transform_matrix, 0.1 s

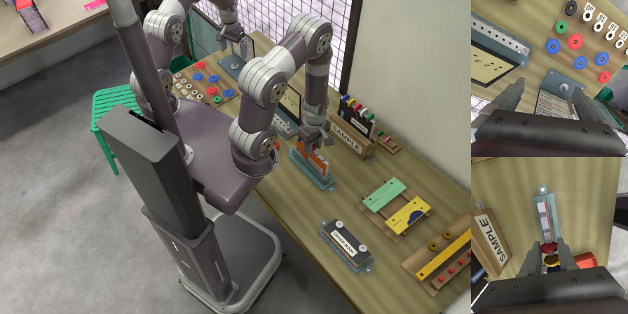R 309 -236 139, 1 -1 -100, -95 31 -1, 32. L 527 266 188, 0 0 -100, 0 100 0, 94. Base. Camera -425 -610 1239, 41 42 -81, 60 -79 -11
right matrix: -0.309 -0.951 0.010 0.309 -0.951 0.309 -0.007 -0.236 0.003 -0.012 -1.000 0.139; gripper: 0.032
left matrix: -1.000 0.000 -0.002 0.527 0.000 1.000 0.000 0.266 0.002 0.000 -1.000 0.188; gripper: 0.094
base: 0.000 0.000 0.000

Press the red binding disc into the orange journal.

right matrix: -0.309 -0.951 0.009 0.309 -0.951 0.309 -0.007 -0.237 0.004 -0.011 -1.000 0.134; gripper: 0.000
left matrix: -1.000 0.000 -0.001 0.527 0.000 1.000 0.000 0.266 0.001 0.000 -1.000 0.188
